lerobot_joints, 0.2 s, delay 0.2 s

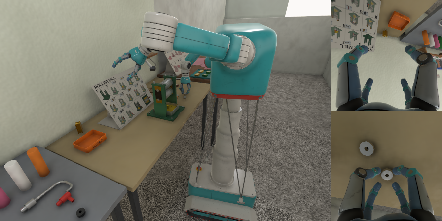R joints 44 69 -77 118 -119 65 16, 331 -324 31, 1 1 -100, -68 -74 -2, 39, tips 0 -26 123, 26 0 123, 0 27 123, -27 0 123. L joints 97 68 -84 126 -128 80 -130, 522 241 381, 76 13 -63, -56 62 -55, 103, tips 0 59 123, 59 0 123, 0 -58 124, -59 0 123. Torso joints 489. Base. Camera 98 994 619, 26 -83 -49, -96 -26 -6
{"right_j1.pos": 43.8, "right_j2.pos": 69.3, "right_j3.pos": -76.7, "right_j4.pos": 117.6, "right_j5.pos": -118.6, "right_j6.pos": 65.0, "right_j7.pos": 15.6, "right_grip.pos": 31, "right_thumb_x.pos": 0.0, "right_thumb_y.pos": -26.2, "right_thumb_z.pos": 123.4, "right_index_x.pos": 26.1, "right_index_y.pos": 0.0, "right_index_z.pos": 122.8, "right_middle_x.pos": 0.0, "right_middle_y.pos": 26.6, "right_middle_z.pos": 123.2, "right_ring_x.pos": -26.6, "right_ring_y.pos": 0.0, "right_ring_z.pos": 122.9, "left_j1.pos": 97.3, "left_j2.pos": 68.2, "left_j3.pos": -84.3, "left_j4.pos": 125.8, "left_j5.pos": -127.6, "left_j6.pos": 79.8, "left_j7.pos": -129.7, "left_grip.pos": 82, "left_thumb_x.pos": 0.0, "left_thumb_y.pos": 58.7, "left_thumb_z.pos": 123.3, "left_index_x.pos": 58.7, "left_index_y.pos": 0.0, "left_index_z.pos": 123.4, "left_middle_x.pos": 0.0, "left_middle_y.pos": -58.1, "left_middle_z.pos": 123.6, "left_ring_x.pos": -58.7, "left_ring_y.pos": 0.0, "left_ring_z.pos": 123.4, "t1.pos": 489.3, "forward.pos": 0.0, "left.pos": 0.0, "turn_left.pos": 0.0}

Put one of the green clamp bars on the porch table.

{"right_j1.pos": 44.2, "right_j2.pos": 70.1, "right_j3.pos": -76.2, "right_j4.pos": 118.5, "right_j5.pos": -117.7, "right_j6.pos": 65.6, "right_j7.pos": 15.6, "right_grip.pos": 31, "right_thumb_x.pos": 0.0, "right_thumb_y.pos": -26.2, "right_thumb_z.pos": 123.5, "right_index_x.pos": 25.6, "right_index_y.pos": 0.0, "right_index_z.pos": 122.7, "right_middle_x.pos": 0.0, "right_middle_y.pos": 26.0, "right_middle_z.pos": 123.1, "right_ring_x.pos": -26.3, "right_ring_y.pos": 0.0, "right_ring_z.pos": 122.8, "left_j1.pos": 97.3, "left_j2.pos": 68.2, "left_j3.pos": -84.3, "left_j4.pos": 125.8, "left_j5.pos": -127.6, "left_j6.pos": 79.8, "left_j7.pos": -129.7, "left_grip.pos": 82, "left_thumb_x.pos": 0.0, "left_thumb_y.pos": 58.9, "left_thumb_z.pos": 123.3, "left_index_x.pos": 59.1, "left_index_y.pos": 0.0, "left_index_z.pos": 123.6, "left_middle_x.pos": 0.0, "left_middle_y.pos": -58.4, "left_middle_z.pos": 123.5, "left_ring_x.pos": -59.1, "left_ring_y.pos": 0.0, "left_ring_z.pos": 123.6, "t1.pos": 489.3, "forward.pos": 0.0, "left.pos": 0.0, "turn_left.pos": 0.0}
